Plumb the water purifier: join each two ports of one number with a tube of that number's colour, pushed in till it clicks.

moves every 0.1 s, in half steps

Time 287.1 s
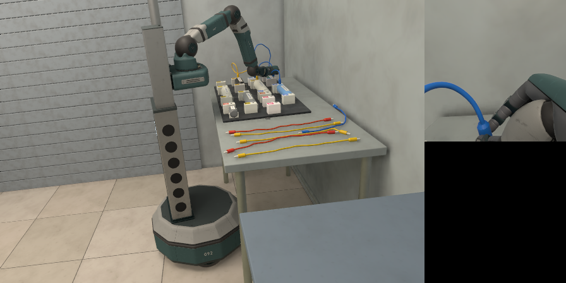C523 R589622792520552583597477491002t518534624i516557624m507545563e524522727

R500514500t501530487
R500516500500500498500
R500516500i505473486m500500499
R500518500
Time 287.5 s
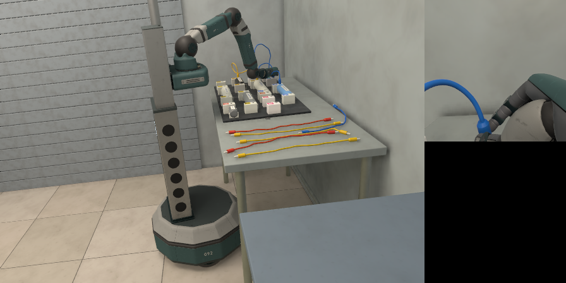C523 R589624792521552583596475492001t520535624i516557625m507545563e525525728

R500518500
R500514500
Rt497528487i505472486
hold
hold
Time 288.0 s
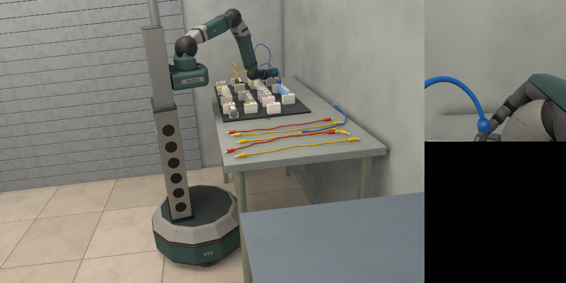C523 R589625792521551583596475491001t521536624i516558625m507545562e525526728

R500504500
R500496500
R502496500
Rt497521491i504477490
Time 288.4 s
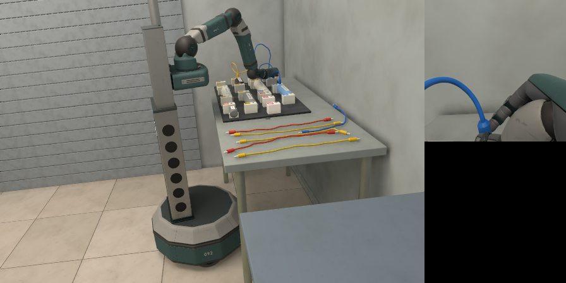C523 R589624792521552583597475492001t520535624i516558625m507545562e525525728

R500498500t499508498i501492498
Rt501499500i500501500
Rt501497500i500503500
Rt500496500i500505500
Rt498493500i500508500m500499505
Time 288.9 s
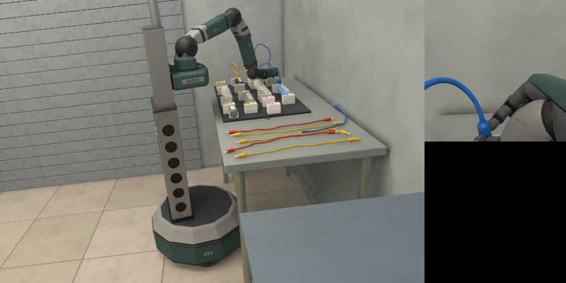C523 R589624792521552583596475492007t520532624i516561625m507545562e525525728

Rt496494500i499506500m500499504
Rt496497500m500499507
Rm500499507
Rm500498504
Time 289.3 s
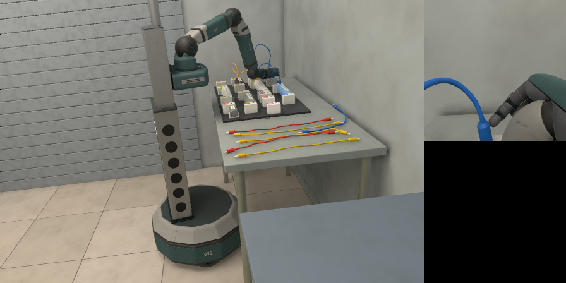C523 R589624792521552583596475492014t516526624i515567625m507543570e525525728

Rt499500500m499500502
Rm499501502
Rt498500500m500501502
hold
Rm500501501
R500498498
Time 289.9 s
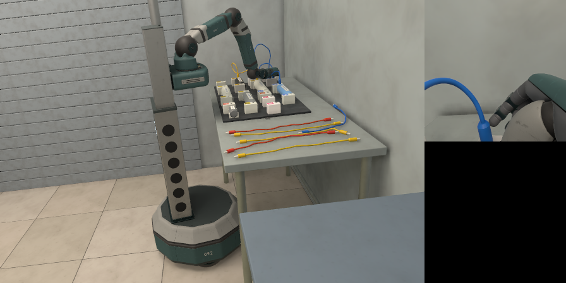C523 R589624792521552583596475492014t516527624i515568625m506543573e525525728

R495484483500502500500
R486466464500504500500m500500501
R465444447
R443430436500502500500t501500500
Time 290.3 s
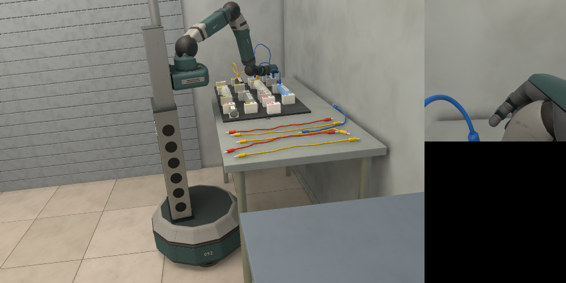C523 R584616783523552582596475489014t514527624i515568625m506543574e524517725

R425432425500502500500
R421442413500504500500
R441458396500510502500
R467472382501516504500
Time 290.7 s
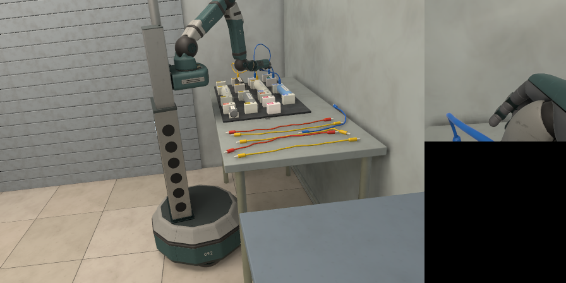C523 R572605764526553581596476484013t515527624i515568625m506543574e518501717

R496486373501524504500t500504499i501496499m500500499
R515494368501528504500t500499500i500501500m499500500
R522496363501530506500i500500501m499500500
R519492357501532506500t499493501m500500501
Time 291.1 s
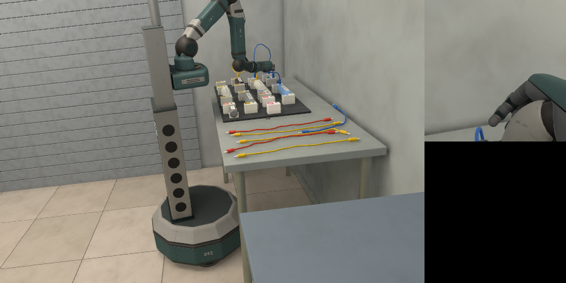C523 R575604738540553575592479466012t516528624i515568626m506543574e521497705

R529500366501532506500i500499500
R536504371501532504500t500499500
R534502369501532504500
R533500365501534504500t500501500
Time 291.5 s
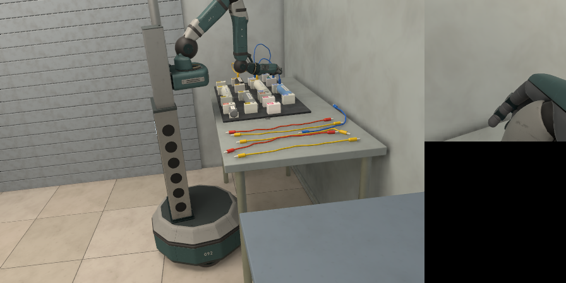C523 R582604711553554565583482447014t515526624i516567625m506543575e524495692

R533500365501534506500
R533502365501534506500
R533500365503534504500
R533500365503532504500
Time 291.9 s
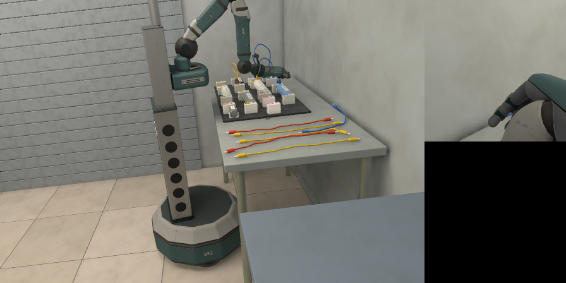C523 R588604685565555553569486429013t515527624i516567625m506543575e525494678

R535500365503532504500
R533500363503530504500
R533502363503530504500
R533502363503528504500
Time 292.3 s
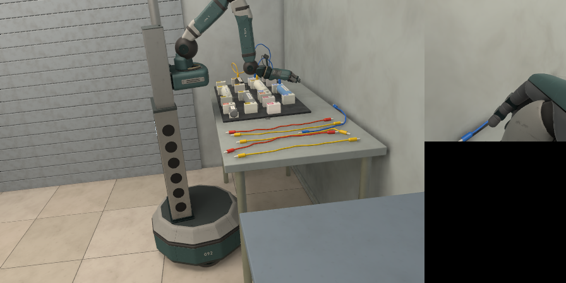C523 R595604658573556540553490416013t515527624i516567625m506543575e524494665

R533500363503528506500
R533500363503526506500
R533500363503524504500
R533504363502524502500
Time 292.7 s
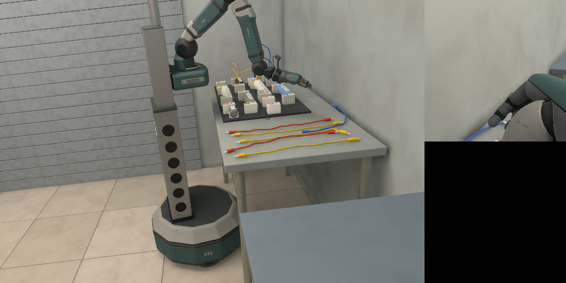C523 R602604631577557528538493408013t515527624i516567625m506543575e522495654

R531508367502522502500
R530512370503520504500
R528518374505520503500
R527526378504518501500
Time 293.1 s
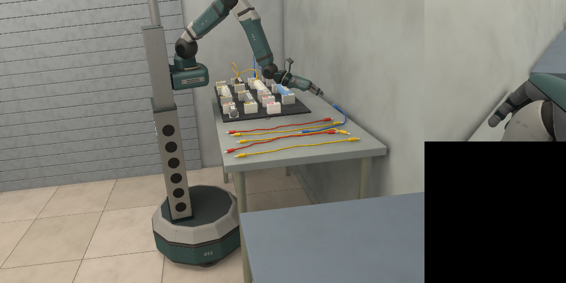C523 R609607606580558518525496403013t515527624i516567625m506543575e523501644

R526534386502516502500
R525538393502514502500
R524544399502512502500
R521550403502512502500
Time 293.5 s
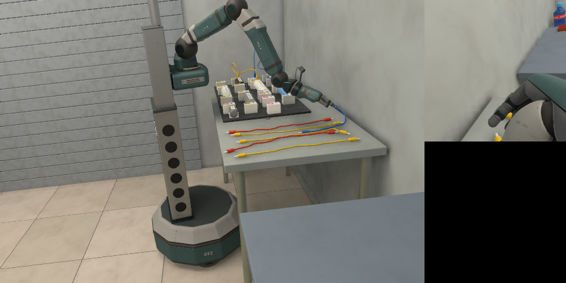C523 R614615585580558512516498401013t515527624i516567625m506543575e525512635

R520554410502510502500
R519554416502510502500
R517554418502510502500
R518554420502510500500
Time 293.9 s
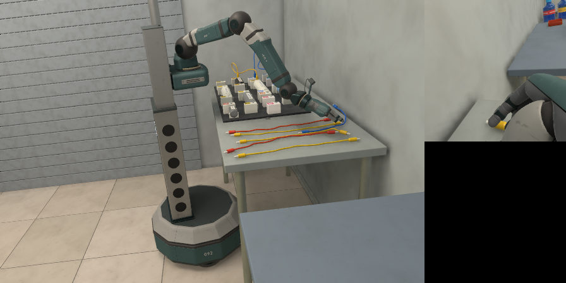C523 R618626569580559508509501400013t515527624i516567625m506543575e527527627

R516552424502508500500
R514546435502506500500
R507528458500504500500
R501512482500502500500
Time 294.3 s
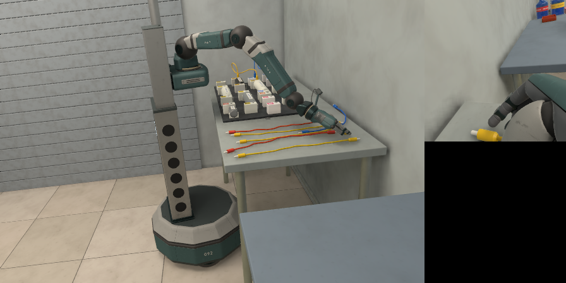C523 R621634558580559505505502400013t515527624i516567625m506543575e528541623

hold
hold
R512508488
R522516476
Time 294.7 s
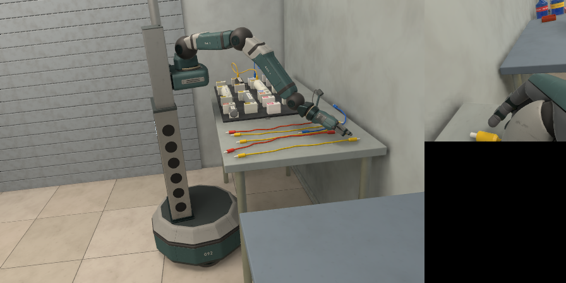C523 R622635556580559505505502400013t515527624i516567625m506543575e528543622

R523524478
R512528488
R504526497
R500522502
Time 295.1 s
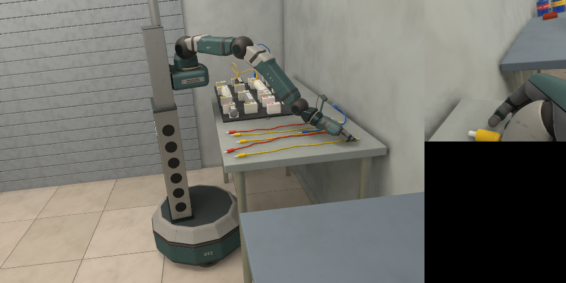C523 R625640554580559505505502400013t515527624i516567625m506543575e528552622

R500512502
hold
hold
Rt500504500i500495500
hold
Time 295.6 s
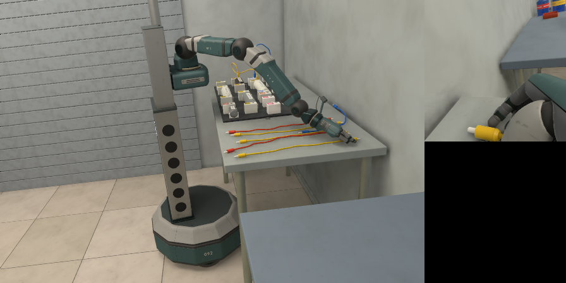C523 R625641554580559505505502400010t515529624i516564626m506543575e528553622

R500500500t500504500i500495500
Rt500504500i500495500
Ri500495500
Rt500504500i501494500
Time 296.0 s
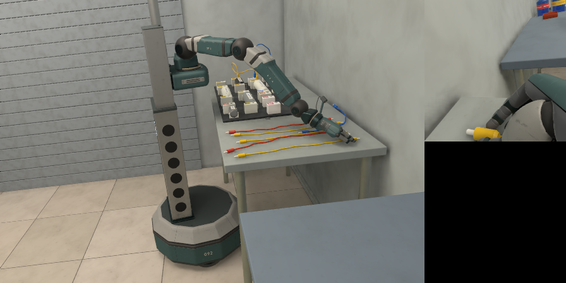C523 R625641554580559505505502400004t516532625i516560626m506543575e528553622

Rt500502499i501497499m500500499
Rt500506498i501494497m500500497
Rt500509497i501492496
Rt500506498i500496498m500500497
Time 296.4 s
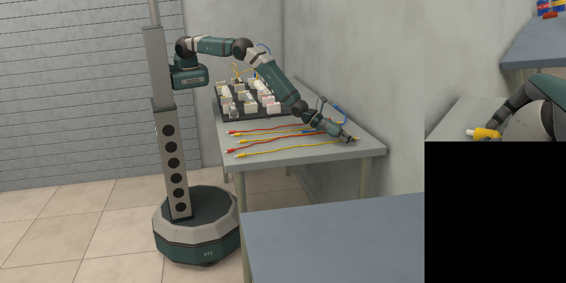C523 R625641554580559505505502400003t515533624i516558625m506544572e528554622

Rt500504499i500497499m500500497
Rm500500497
Rm500500497
Rm500500497
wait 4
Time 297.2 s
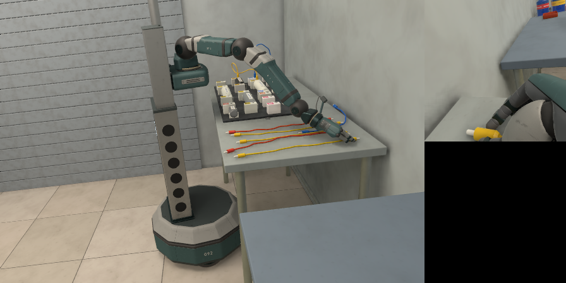C523 R625641554580559505505502400004t515533624i516559625m506544567e528553622

R498480502t501506499i501495499
R494458511m500500499
R478442540504498501500t501507498i501493498m500501498
R461442575509498505500t501506498i501494498
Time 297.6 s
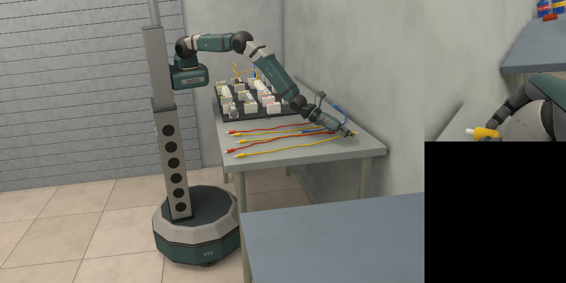C523 R623634557580559506506503400003t515533624i516559625m506544566e528543623

R453442597511496506500t501507498i501492498m500500498
R448444606511496506500t501509498i501491498m500500498
R447446610511494506500t501510497i501490497
R447446612511494508500t502512497i502488496
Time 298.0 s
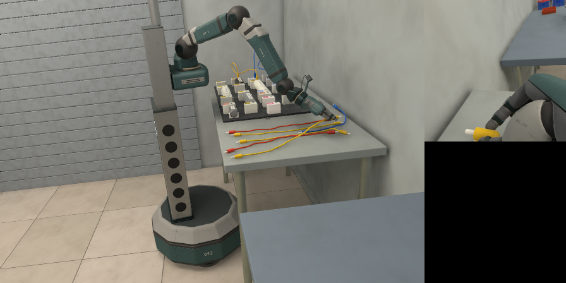C523 R612623578578561513508510401003t515533624i516558626m507545564e526518630

R447446612513494508500t502513496i502487495
R449444612513494508500t502515495i502486494m500500499
R447446614511492508500
R447448614512492510500i502486495
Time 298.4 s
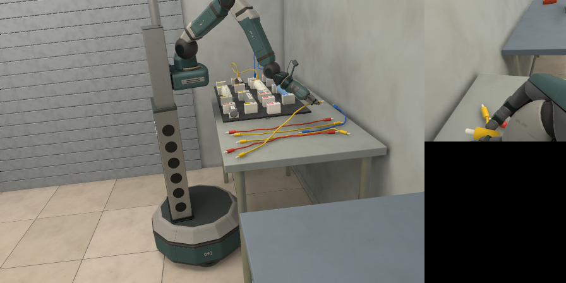C523 R600612599574564521511519402002t515534624i516558625m507545563e519499641

R448450616514492512500
R449452614516492514500
R448456616519492515500
R448460616519492519500
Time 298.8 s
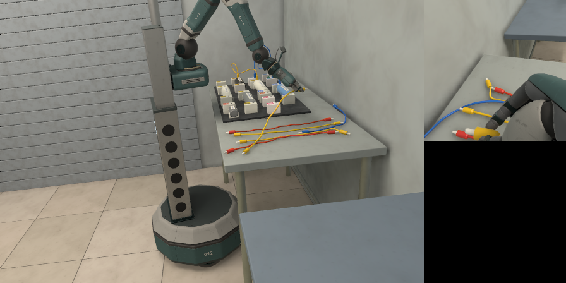C523 R589602622567567531514530406002t515534624i516558625m507545563e508484653

R446464618522492521500
R446466618522494525500
R446470620523494529500
R448474620522492533500
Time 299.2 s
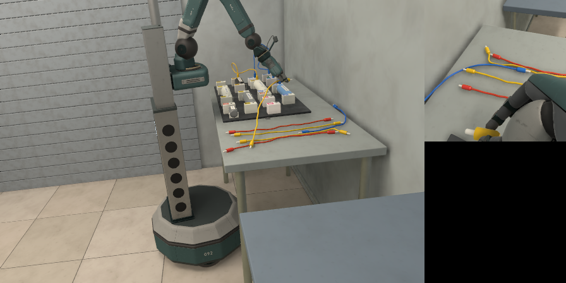C523 R577595645555571544512545412002t515535624i516558625m507545563e495474665

R449478622520492535500
R447480624519492540500
R447482624517492542500
R449482624513490542500
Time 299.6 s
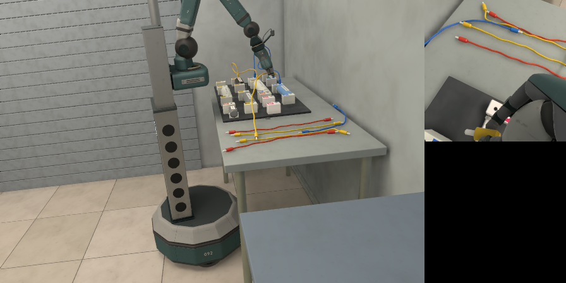C523 R565591669533576556503558419002t515535624i516558626m507545563e485470673

R449484626509488543500
R447484626503486544500
R447484626499484545500
R449482626493484544500
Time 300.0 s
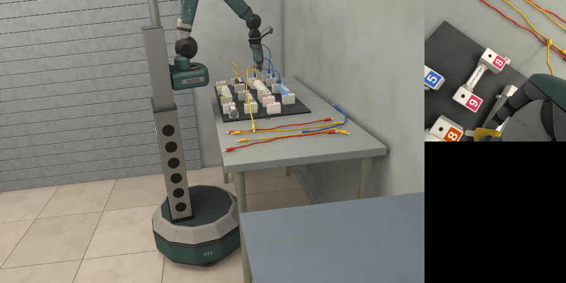C523 R553588694505580560492560420002t515535624i516558626m507545563e484470679

R449482624489480544500
R448482620484478541500
R448484618480478540500
R450486617475478536500
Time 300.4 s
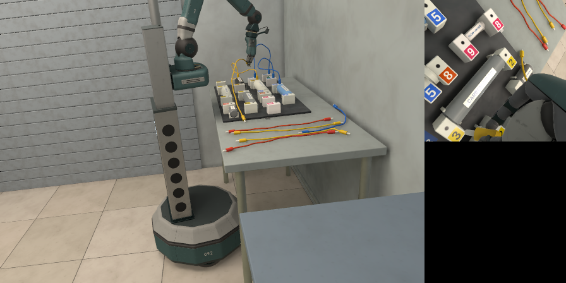C523 R541585720474583549488548413002t515535624i516558626m507545563e490472689

R450492617471476533500
R448500616470476529500t503513496
R444516614470474525500
R441532611469474521500
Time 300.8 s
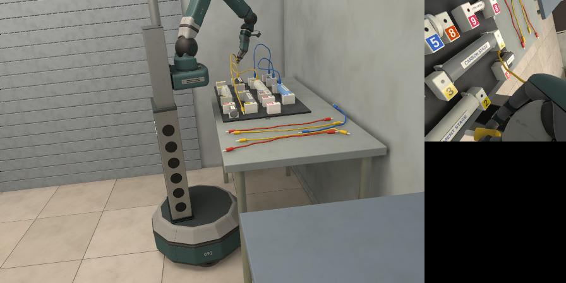C523 R528585743451584525496527404002t515535624i516558626m507545563e497481708

R438552603472476515500
R438568595475476510500
R442578582481478507500
R450582569485482505500
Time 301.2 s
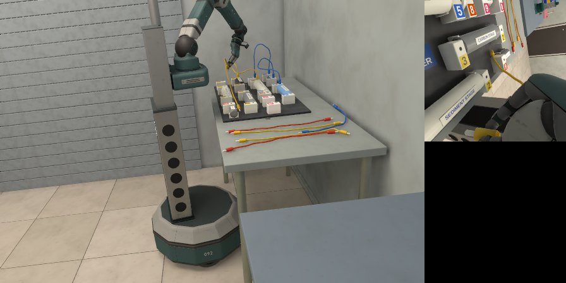C523 R514597762442582501511509401002t515535624i516558626m507545563e498497730

R465580548490488502500
R478574530494492501500
R490564516
R495554509500496500500
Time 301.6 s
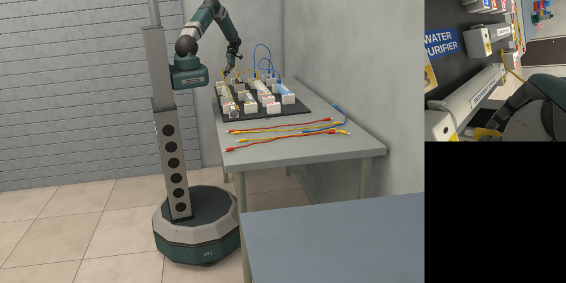C523 R508612770442581492518503402002t515535624i516558626m507545563e498510741

R499534504
hold
hold
hold
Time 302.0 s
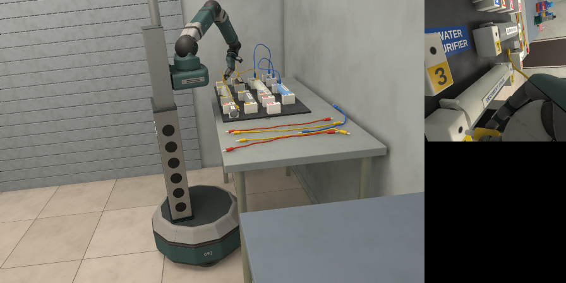C523 R508617770442581492518503402002t515535624i516558626m507545563e498513743

hold
R500506498500500500500
R499510494
R499512496
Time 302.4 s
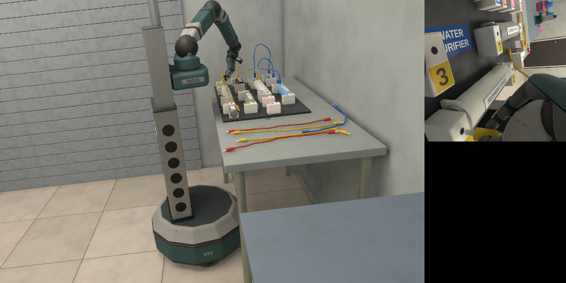C523 R508618770442581492518503402002t515535624i516558626m507545563e499513743

R500510498
R500510500
R500510500
R500508500498502498500
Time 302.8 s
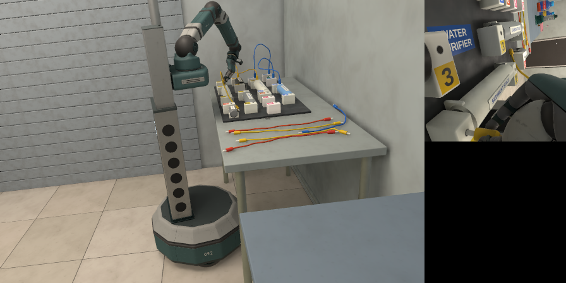C523 R508620770442581492518503402002t515534624i516558626m507545563e499514744

R500504502494504499500
R501504504491504497500
R501504504491504497500
R502506502491504497500
